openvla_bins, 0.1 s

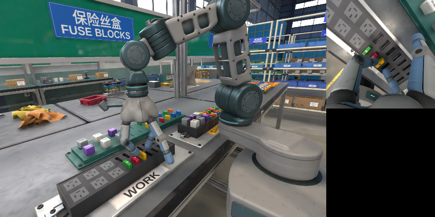R -62 117 472, 4 96 29, 68 -24 69, 24, tips 0 -22 157, 108 0 150, 0 21 157, -108 0 150. Base. Camera 326, -4 -96 -29

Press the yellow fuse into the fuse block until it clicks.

131 127 130 128 128 128 39 128 129 128 130 128 127 128 128 128 126 128 127 128 128 128
